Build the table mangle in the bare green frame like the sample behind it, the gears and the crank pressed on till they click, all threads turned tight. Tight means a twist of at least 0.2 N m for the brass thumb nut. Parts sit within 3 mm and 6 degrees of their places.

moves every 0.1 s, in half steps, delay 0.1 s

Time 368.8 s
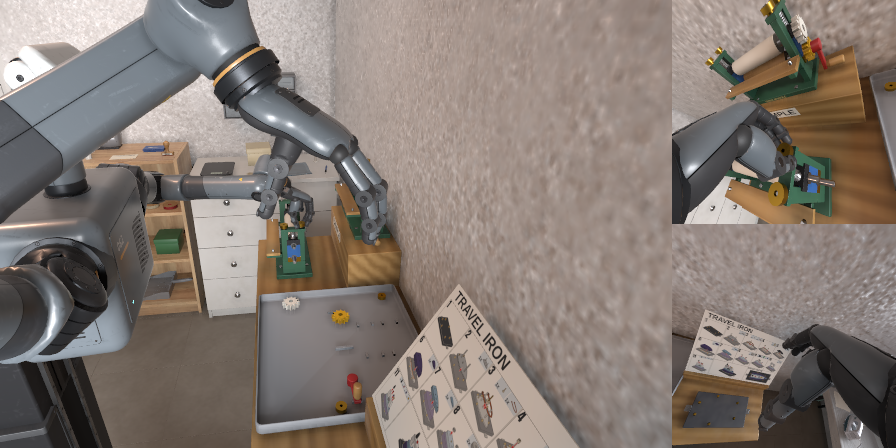C526 R496548347500600500598500479096t517487622i529606623m506607625r482607621e417546295 L475647543499600499421499438016t518470623i525438624m506437625r487460564e365612529

L498498504498606498500t502473490i499514495m500517493
L498498504500604500500r500500497
L498500504500606500500t501473489
L498500504498610500500r500500497
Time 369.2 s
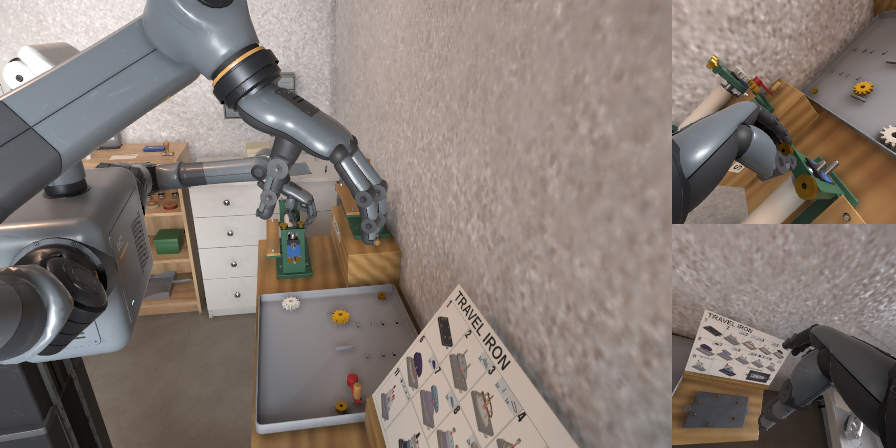C526 R496548347500600500598500479096t517487622i529606623m506607625r482607621e417546295 L474647543499600500401499512016t518470623i525438624m506438625r487460561e364606530

L500500504498614500500
L500500504498616500500
L502498504498608500500t500485495i499508497m500509496
L502498504498588500500t500499500i500501500m500501500r500500501
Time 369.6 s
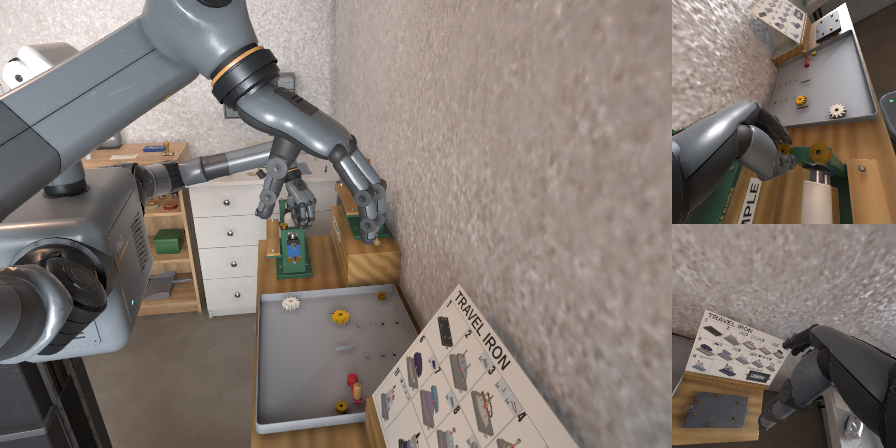C526 R496548347500600500598500479096t517487622i529606623m506607625r482607621e417546295 L474647543500600500442500581015t518469623i525438624m506437625r487460558e381607533

L502498502500560500500t500501500i500499500m500499500
L502498502500530500500t500501500i500499500m500499500
L500498502500498502500t499501500i500498500m500498500
L500500500500464502500t499502500i500498500m500498500
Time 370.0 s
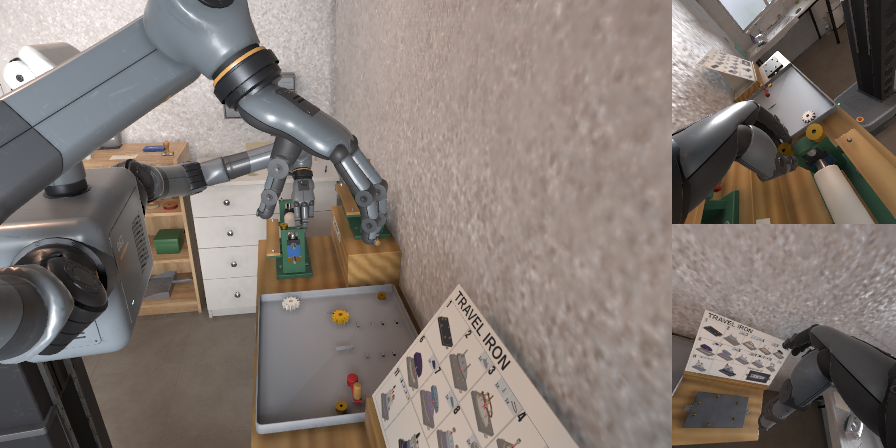C526 R496548347500600500598500479096t517487622i529606623m506607625r482607621e417546295 L474647544500600499484501599020t519472623i525436625m506436625r487460559e395607532

L500500500502432500500t499505500i500495500m500494499r500500503
L498500500502406500500t499505500i500495500r500500505
L496498498500392500500t499502500m500497499r500500506
L498498498500386500500i500499500
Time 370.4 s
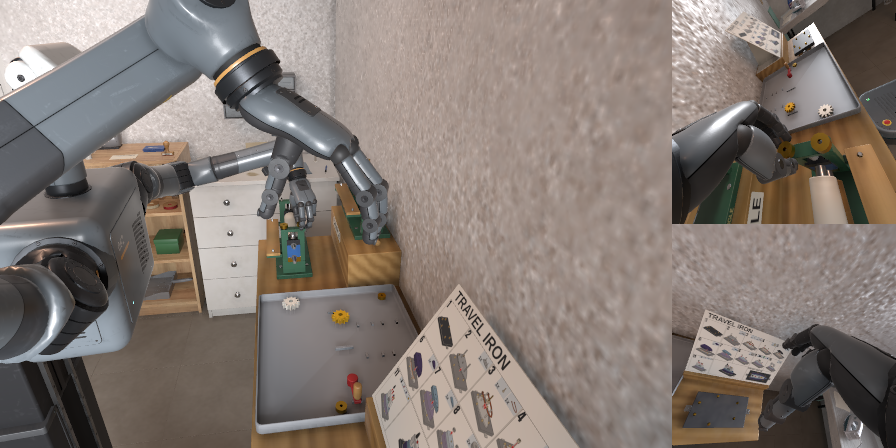C526 R496548347500600500598500479096t517487622i529606623m506607625r482607621e417546295 L474647544499600500443500582029t517476623i525431625m506431625r487460562e382607533

L500498498500388500500r500500503e412488488
L502498498500394498500
L504500498500398498500e455516484
L504500498502398500500e483536485
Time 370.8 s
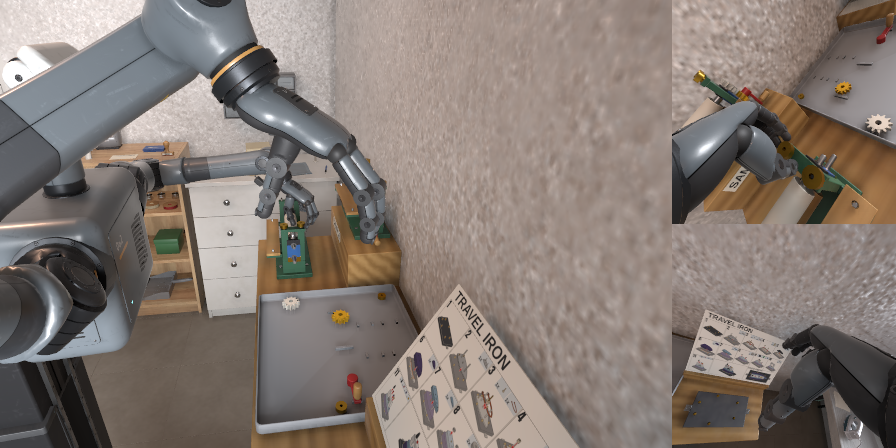C526 R496548347500600500598500479096t517487622i529606623m506607625r482607621e417546295 L474647544499600499401499514030t517476623i526430625m506430624r487460566e364604531

L502500500502396500500
L502498500502390500500
L502500500502388500500t500498500i500502500m500501500
L504498500502402498500t500496500i500505500m500504500
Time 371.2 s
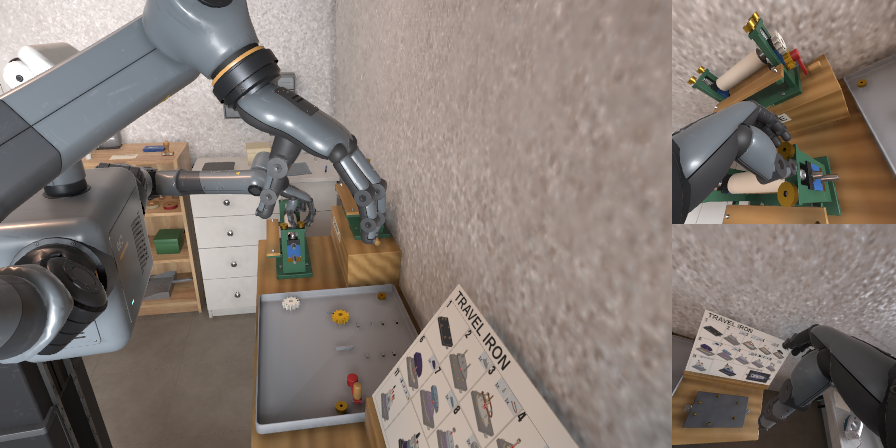C526 R496548347500600500598500479096t517487622i529606623m506607625r482607621e417546295 L474647544499600499419498441030t517476623i526430625m506430624r487460567e364610529

L504498500502424500500t500496500
L500500502502456502500t500496500i500505500m500504500
Lt500496500i500505500m500504500
Lt500501500i500505500m500504500
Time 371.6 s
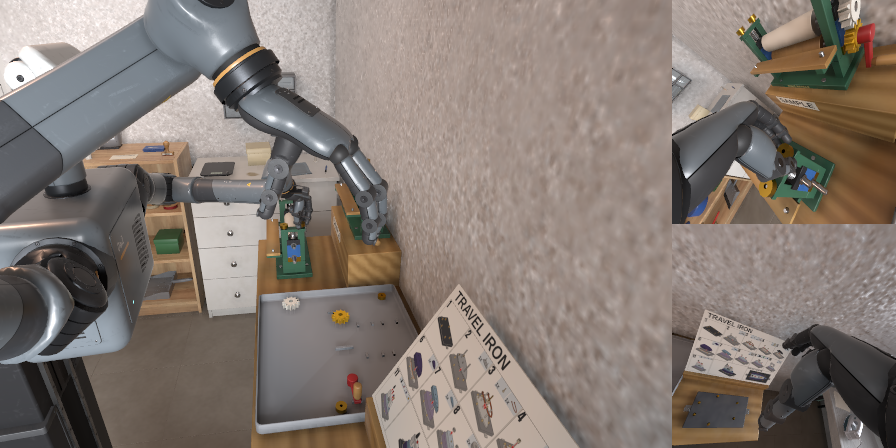C526 R496548347500600500598500479096t517487622i529606623m506607625r482607621e417546295 L475647544500600499463499407022t517472623i525435625m506434624r487460567e375614530

L498500500500500500500i500505500m500499500
L500500500t500490497i500504498m500504498r500500499
L500500500500502500500t502477493i499509496m500509496r500500497
L498500498500524500500t503473491i499512495m500512495
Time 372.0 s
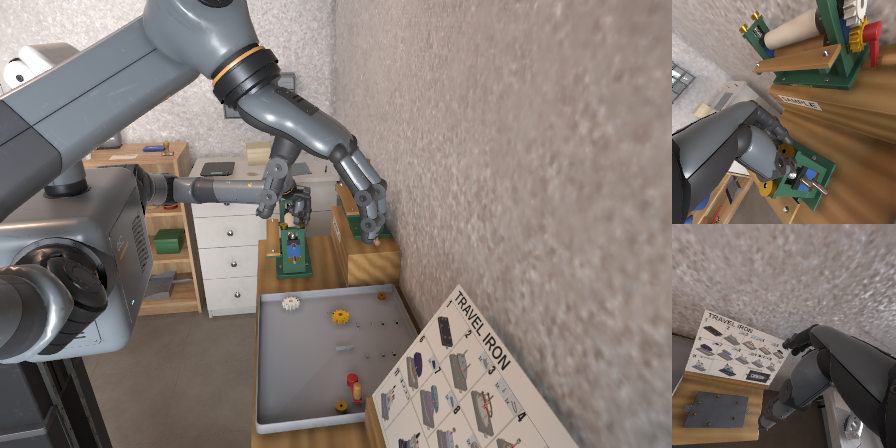C526 R496548347500600500598500479096t517487622i529606623m506607625r482607621e417546295 L475647544500600500464500407019t517472623i525438625m506435624r487460566e376614530

L498500500500552500500t502479494i499510497m500509497r500500497
L496500500500582500500t502479492i499511496m500510496r500500497
L496500502500602500500t502476491i499512496m500511496r500500497
L498502502500610500500t503473490i499514495m500513495r500500497
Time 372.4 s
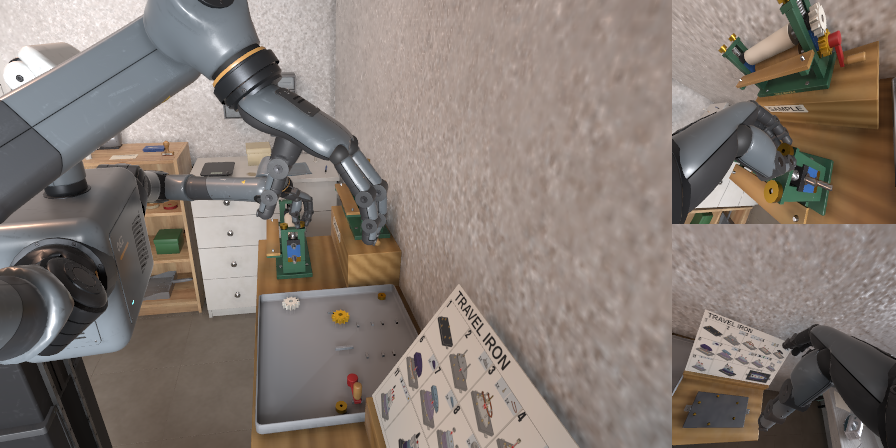C526 R496548347500600500598500479096t517487622i529606623m506607625r482607621e417546295 L475647543499600499434499425016t517470623i525438624m506436624r487460563e368612530

L498500502498608500500t503472489i499515494m500513494r500500497
L498500504498604500500
L498502504498604498500r500499498
L500500504498608498500e550506510
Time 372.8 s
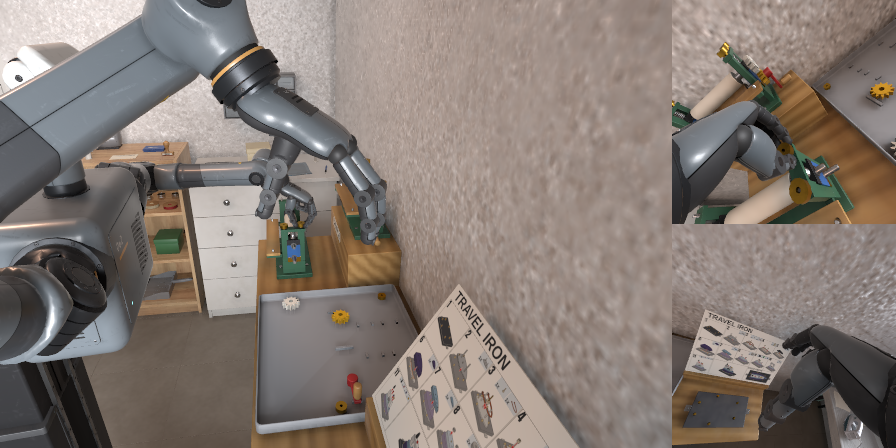C526 R496548347500600500598500479096t517487622i529606623m506607625r482607621e417546295 L474647543498600500400498495015t518469623i525439624m506437624r487460559e362605530

L500500504500612498500
L500500504498614500500t502473489i499515495r500499499
L502500504498616500500
L502500504498606500500t501486496i499508498m500507498
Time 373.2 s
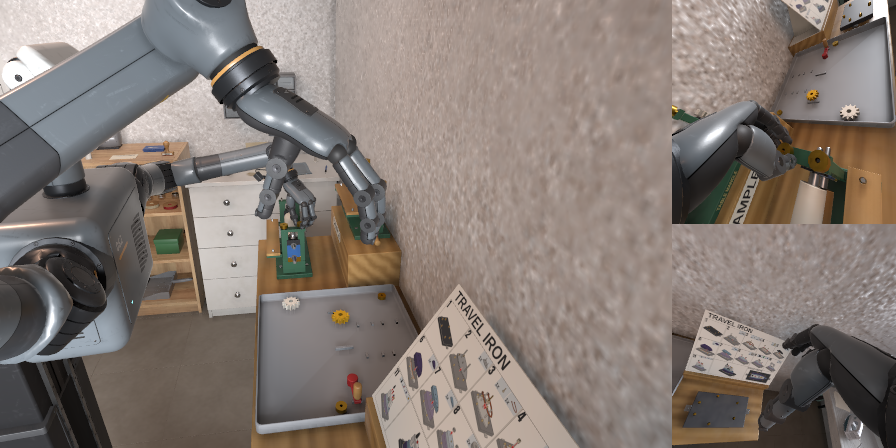C526 R496548347500600500598500479096t517487622i529606623m506607625r482607621e417546295 L474647543499600500427500569015t518469623i525438624m506436624r487458558e376607533

L502500502500586500500t500501500i500501500m500501500r500501501
L502500500500558500500i500500499m500499500
L502500500500528500500t499502500i500499500m500499500
L500500500500494502500t499501500i500498500m500498500
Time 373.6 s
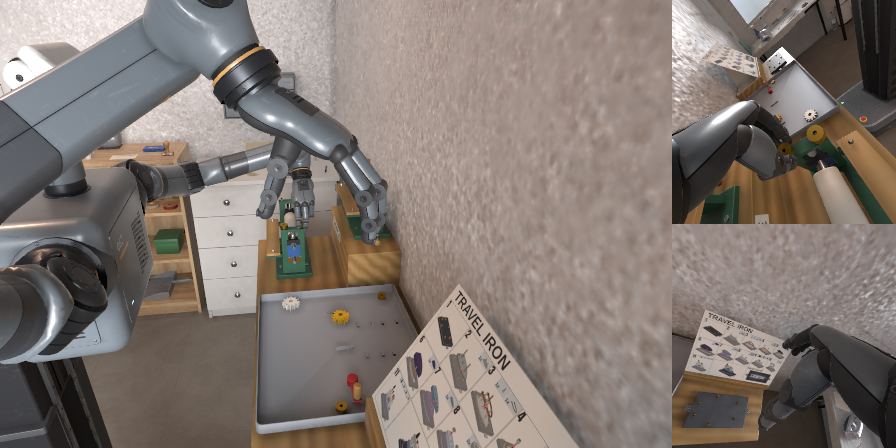C526 R496548347500600500598500479096t517487622i529606623m506607625r482607621e417546295 L474647544500600499482501598019t519471623i525437625m506436624r487459558e394607532

L500500500500460502500t499502500i500498500m500497500
L500500500500430500500t499504500i500495500m500495500r500500503
L498500500500404500500t499504500i501495500m500497500r500501505
L498498498500390500500i500496500r500501506
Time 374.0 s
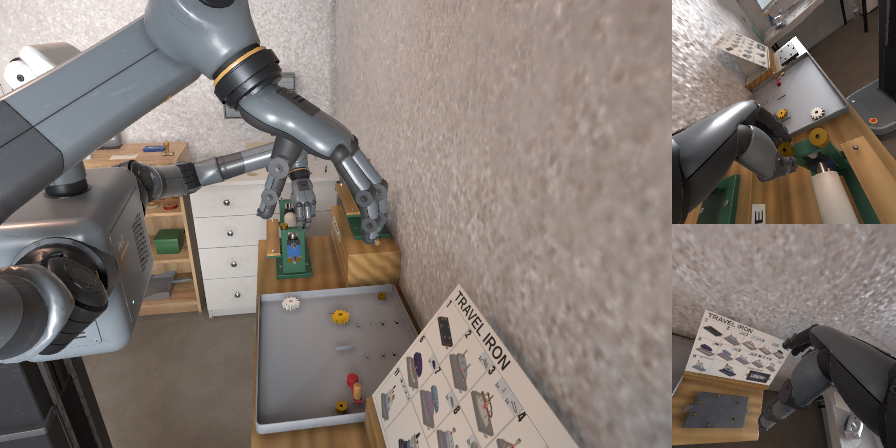C526 R496548347500600500598500479096t517487622i529606623m506607625r482607621e417546295 L474647544499600499458500591024t518473623i525434625m506432624r487459559e388607533

L498498498502386500500r500500505
L500498498502388500500i500501500
L502500496500394498500i500501500r500500502e434484489
L504500496500400498500e461522484
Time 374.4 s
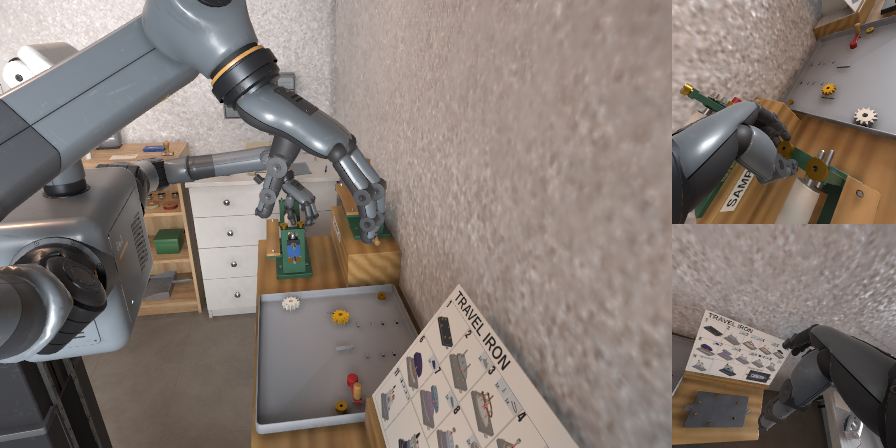C526 R496548347500600500598500479096t517487622i529606623m506607625r482607621e417546295 L474647544498600500405498531030t517476623i526430625m506431624r487460565e367603532

L504500498502398498500e487566477
L502500500502396498500e511568480
L502498502502390498500
L504498500502390500500t500498500i500503500m500502500
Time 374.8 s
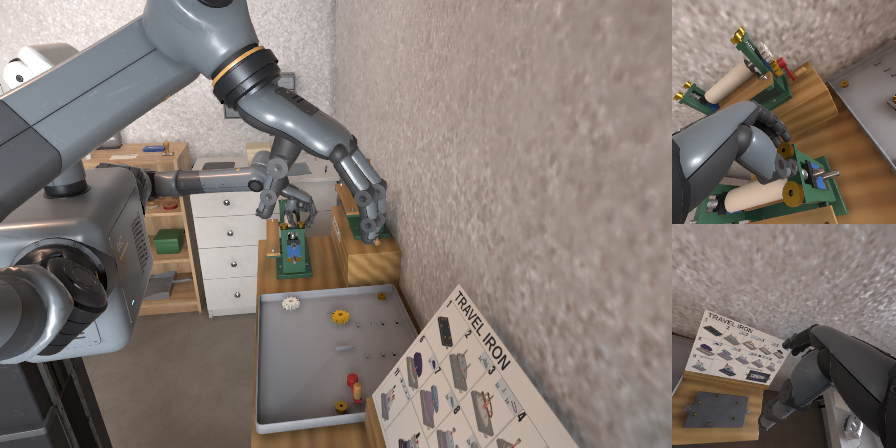C526 R496548347500600500598500479096t517487622i529606623m506607625r482607621e417546295 L474647544499600499410499457029t517476623i526431625m506431624r487460566e363612528

L504498500502406500500t500495500i500505500m500504500
L502498500502426500500
L500500500500458502500t500496500i500505500m500504500
L500500502500486502500t500497500i500505500m500504500
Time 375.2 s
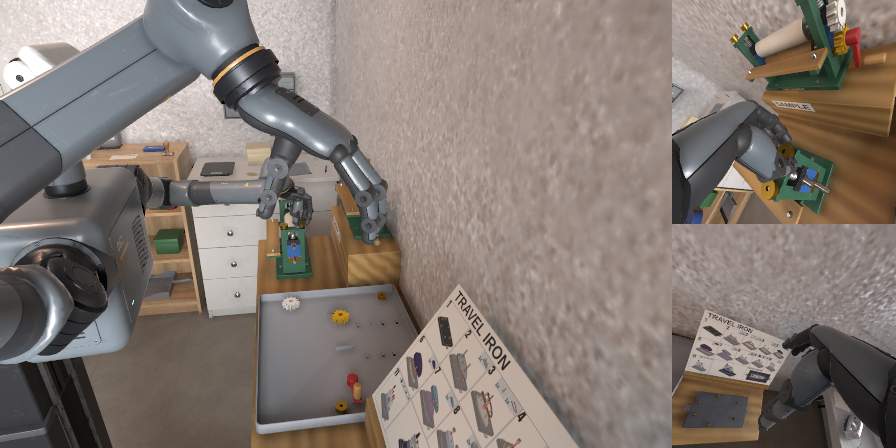C526 R496548347500600500598500479096t517487622i529606623m506607625r482607621e417546295 L475647543501600500458500409022t517473623i525435625m506434624r487460566e374618528

Lt500501500i500505500m500499500
L498500500i499505500
Lt501489497i500505498m500505498r500500499
Lt502478493i499510496m500511496r500500497
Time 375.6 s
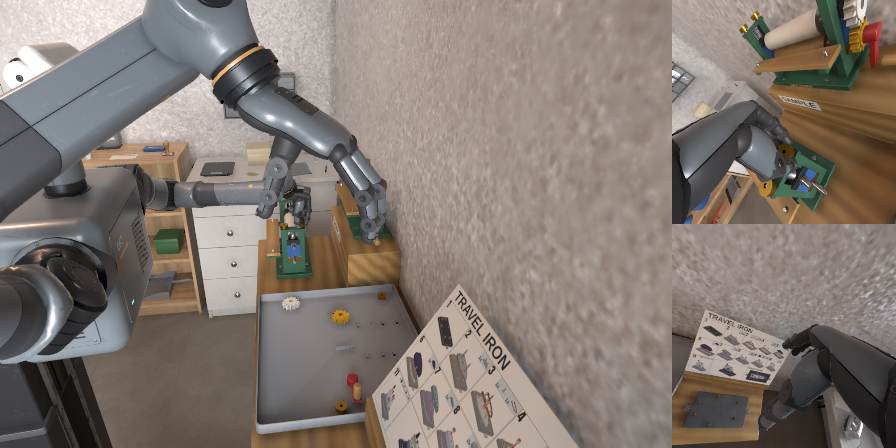C526 R496548347500600500598500479096t517487622i529606623m506607625r482607621e417546295 L475647544500600499464500407021t517473624i525438625m506434624r487460566e376618528

L498502498500514500500t503469488i499515493m500515494
L496502500500540500500t502477492i499512495m500510496r500500497
L496502500500570500500t502480494i499510497m500509497r500500497
L496502500500596500500t502478492i499512496m500511496
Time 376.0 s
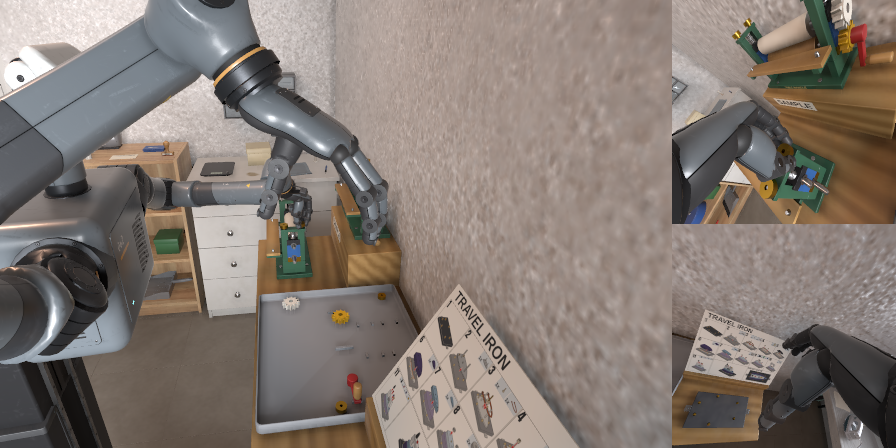C526 R496548347500600500598500479096t517487622i529606623m506607625r482607621e417546295 L475647543500600500452500412016t517470623i525439624m506437624r487460563e373617528

L496502502498610500500t503475491i499514495m500512495r500500497
L496502502498612500500t503472489i499516494m500514494r500500497
L498502504500608500500
L498502504500606498500r500499498
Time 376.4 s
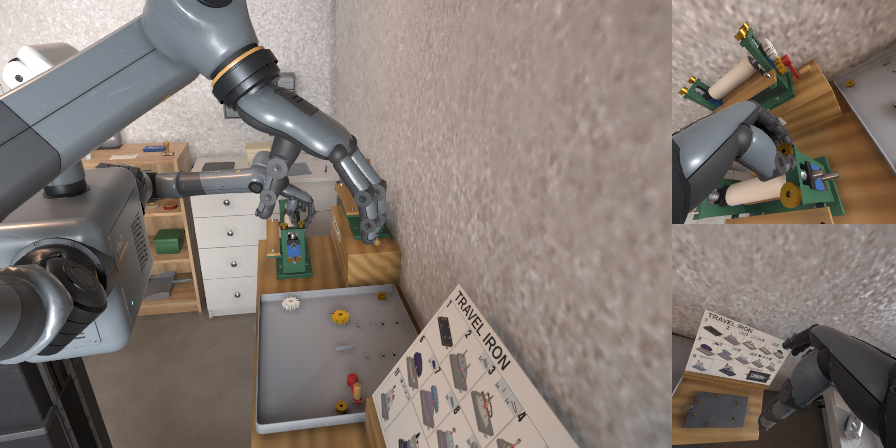C526 R496548347500600500598500479096t517487622i529606623m506607625r482607621e417546295 L474647543499600499405499469016t518469623i525439625m506436624r487460560e363611528

L498502504498606498500
L500502506498610500500e567502513
L500502506498614500500r500499499
L500502504498616500500
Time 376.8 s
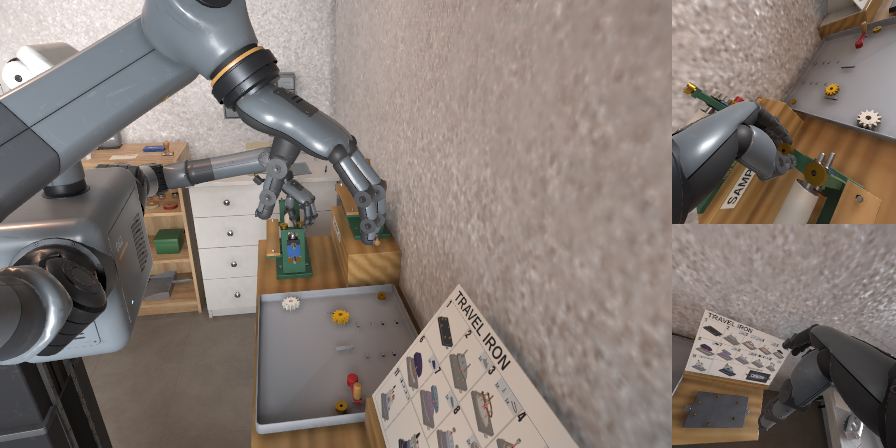C526 R496548347500600500598500479096t517487622i529606623m506607625r482607621e417546294 L474647543499600500411499546015t518469623i525439625m506437624r487459558e370608531

L502502504500610500500t501482494i499510497m500509497
L502500504500592500500t500496499i500502499m500502499
L502500502500568500500t500501500i500499500m500499500r500501501
L502502502500536500500t500501500i500499500m500499500
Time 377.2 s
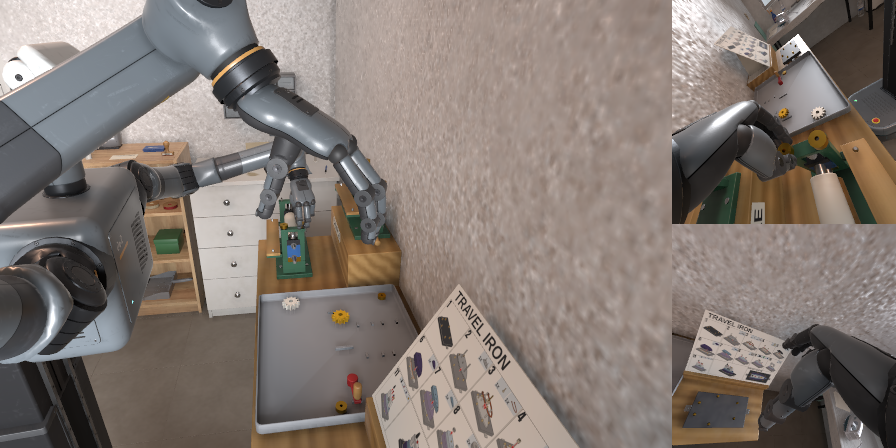C526 R496548347500600500598500479096t517487622i529606623m506607625r482607621e418546294 L474647543500600499470501595016t518470623i525438625m506436624r487458557e391608532

L500500502500504500500t499502500i500499500m500498500
L500500500500470502500t499502500i500498500m500497500
L500500500500440502500t499505500i501494500m500495500r500500502
L500500500500410500500i501493499r500501505
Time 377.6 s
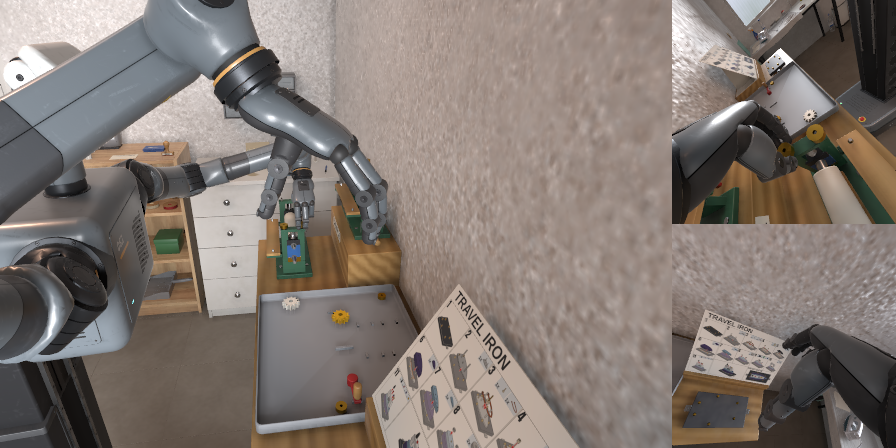C526 R496548347500600500598500479096t517487622i529606623m506607625r482607621e417546294 L474647543500600499475501597022t518473623i525436625m506434624r487459558e393608532

L498500500502392500500t499503500m500498500r500501506
L498498498500386500500i500499500r500500506
L500498498500388498500t499500500
L502498498500394498500
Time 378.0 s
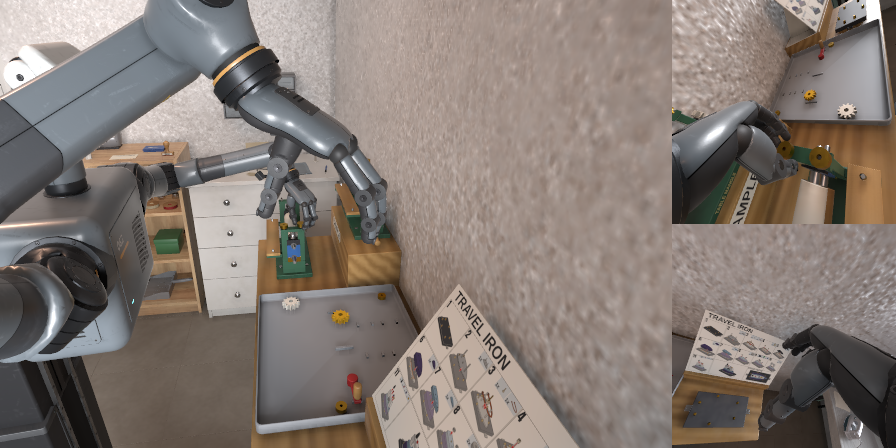C526 R496548347500600500598500479096t517487622i529606623m506607625r482607621e417546294 L474647544498600500416499555031t517476623i526429624m506430624r487460564e373607532

L502500498502398498500r500500501e450494490
L502500498502398500500e477534483
L502500498500396498500e503556482
L504498500500392498500
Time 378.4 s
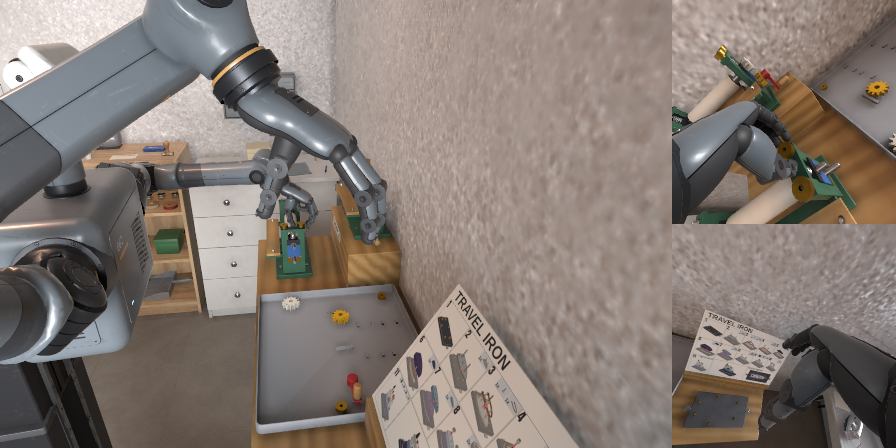C526 R496548347500600500598500479096t517487622i529606623m506607625r482607621e417546295 L474647544499600499402498481030t517476623i526430625m506430624r487460566e362608529

L504500500502388500500i500501500
L504500500502400500500t500496500i500505500m500504500
L502500500502420500500
L500500500502450502500i500505500m500504501
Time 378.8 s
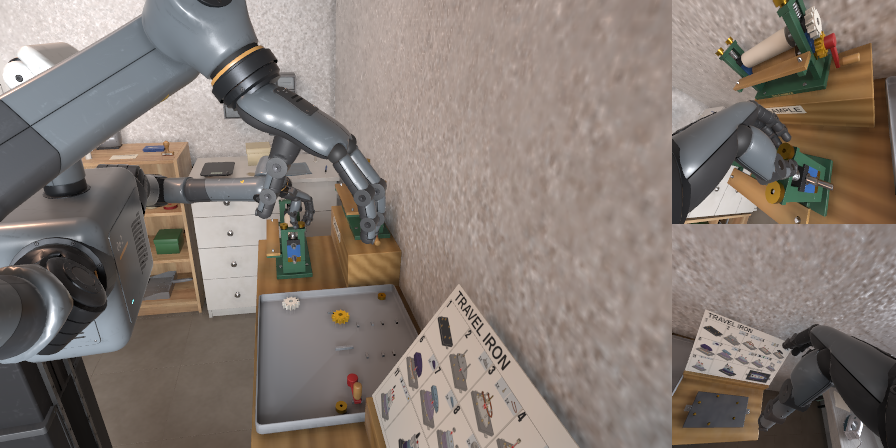C526 R496548347500600500598500479096t517487622i529606623m506607625r482607621e417546295 L475647544501600499444499417028t517476623i525432625m506431624r487460566e370616528

L500498500502478502500t500497501i500505500m500504501
Lt500497500i500505500m500505500
L498500500t500501500i499506500m500503500
Lt501492498i500504499m500504498
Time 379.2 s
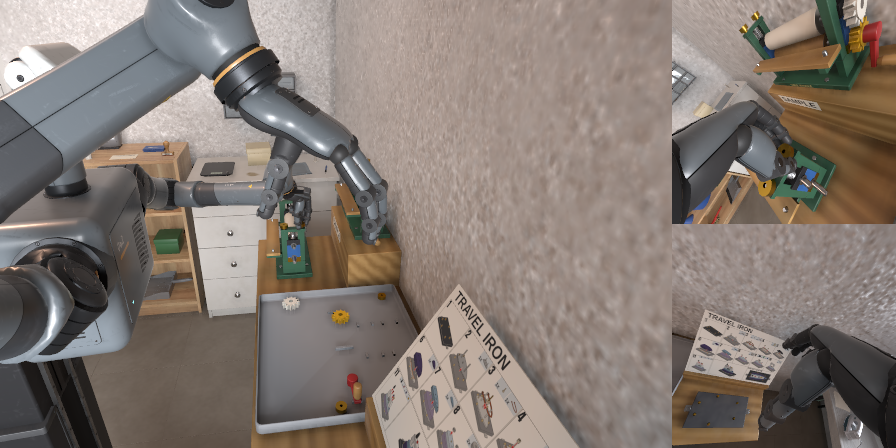C526 R496548347500600500598500479096t517487622i529606623m506607625r482607621e417546295 L475647544500600500464500407020t517473624i525437625m506435625r487460566e376618528

Lt502480494i499509496m500509496r500500498
L498502500500508500500t503470489i499514494m500514494r500500497
L498500500498534500500t503474491i499512495m500512495
L496500500498562500500t503474490i499513495m500512494r500500497
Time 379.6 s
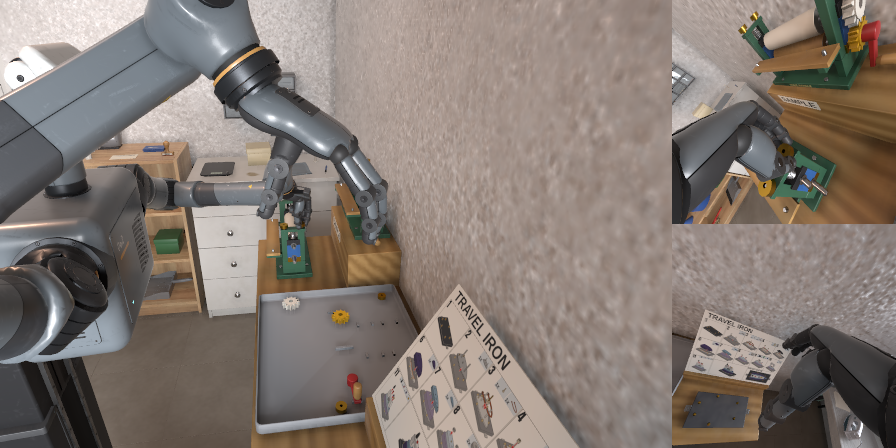C526 R496548347500600500598500479096t517487622i529606623m506607625r482607621e417546295 L475647544500600500462500407016t517471623i525439624m506437624r487460565e376617528

L496502500500588500500t503473490i499514495m500513494r500500497
L496502500500606500500t503471488i499516494m500514493
L498500502500610500500m500514494r500500497
L498500502500606500500
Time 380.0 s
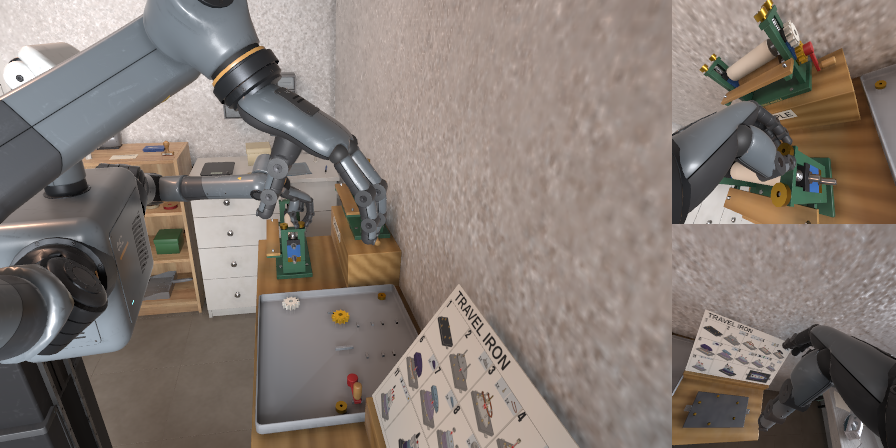C526 R496548347500600500598500479096t517487622i529606623m506607625r482607621e417546295 L474647543499600499416499445016t517470623i525439624m506437624r487460561e364613528

L498500502500604498500r500499497
L498502504498604498500
L500502504498608500500
L500500504500612500500t503472489r500499499
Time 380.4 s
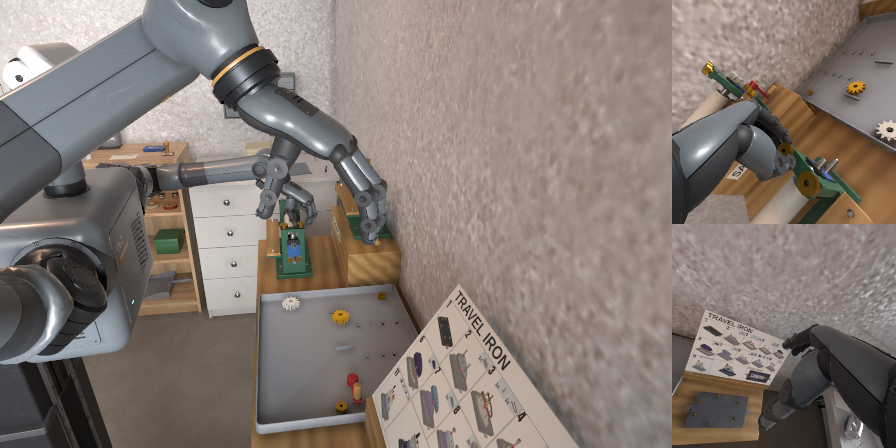C526 R496548347500600500598500479096t517487622i529606623m506607625r482607621e417546295 L474647543500600500402500520015t517469623i525438624m506437624r487459558e365607530

L500500504500616500500
L502500504498616500500t502476491i499514495m500512495r500499499
L502500502498600500500t501490497i500506498m500505498
L502500502500578500500t500501500i500499500m500499500r500501501
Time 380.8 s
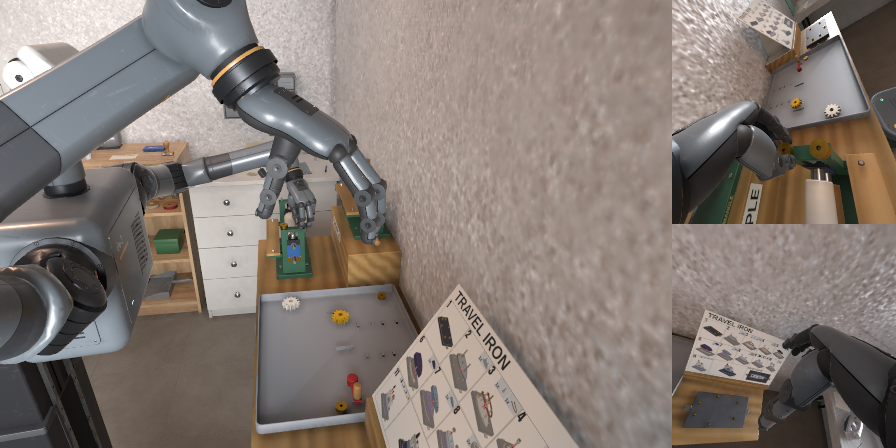C526 R496548347500600500598500479096t517487622i529606623m506607625r482607621e417546295 L474647543500600499449500586016t517469623i525438624m506437624r487458557e384607533

L502500502500548502500i500499500r500501501
L500500500500518502500t499501500i500499500m500498500
L500500500500482500500t499502500i500499500m500498500
L500500500502452500500t499504500i500496500m500495500
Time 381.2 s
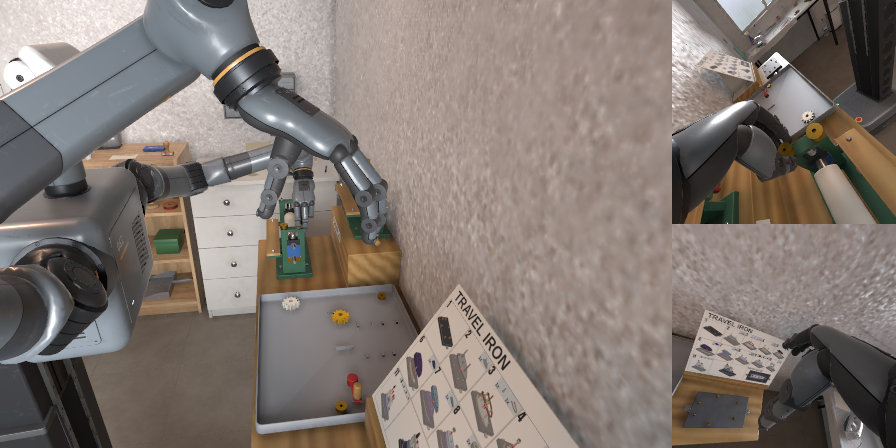C526 R496548347500600500598500479096t517487622i529606623m506607625r482607621e417546295 L474647544500600499485501599020t518472623i525436625m506435625r487459558e395607532

L498500500502422500500t500505500i501494500r500501504
L498500500500398500500t500503500r500501505
L498500498500388500500i500498500r500501506
L500498498500386500500r500500505e402490490
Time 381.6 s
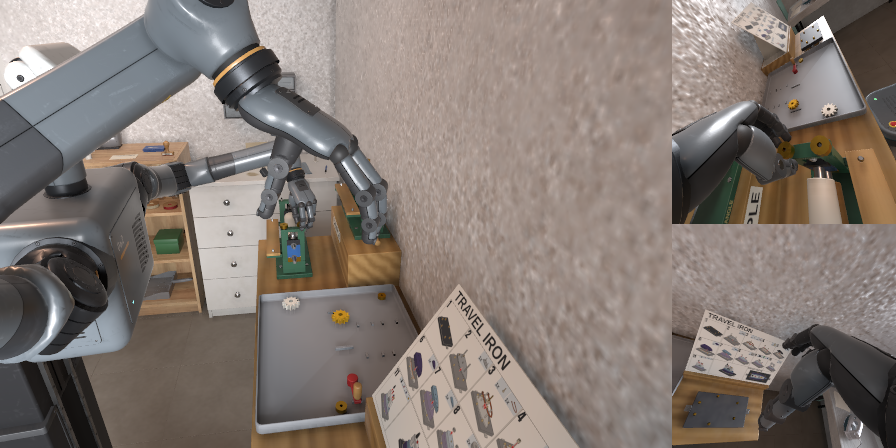C526 R496548347500600500598500479096t517487622i529606623m506607625r482607621e417546295 L474647544499600500436499577029t517476623i526430625m506431625r487459561e380607533

L502498498500390498500r500500504
L502498498500396498500
L502500498500398498500e469522485
L502500498502394500500e495548484
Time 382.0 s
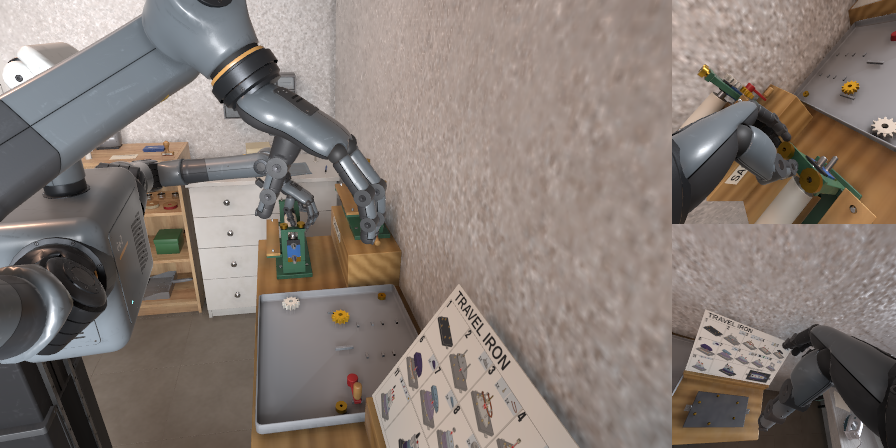C526 R496548347500600500598500479096t517487622i529606623m506607625r482607621e417546295 L474647544499600499400499507030t517476623i526430625m506430625r487460566e363604531

L502502500502390500500
L504500500502388500500
L504498500502394498500t500496500i499506500m500505500
L502498502502412500500
